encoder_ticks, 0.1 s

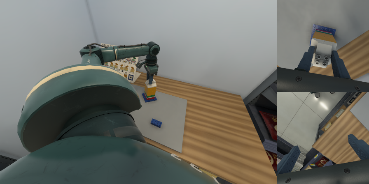R joints 112 35 -80 113 -63 103 -97, 346 -102 388, 0 0 -100, 0 100 0, 110. L joints 52 82 -53 95 85 -90 -4, 401 498 177, -1 0 -100, 25 97 0, 38. Torso joints 500. Base. Head 60 43. Camera 71 72 573, 36 63 -69, 87 -50 0
3326,2442,1142,3336,1326,3219,949,110,2640,2983,1443,3123,3014,1025,2003,38,500,0,0,2048,2732,2541

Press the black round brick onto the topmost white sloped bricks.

3326,2442,1142,3337,1327,3219,950,110,2650,3010,1459,3161,3035,1001,2000,38,500,0,0,2048,2731,2541
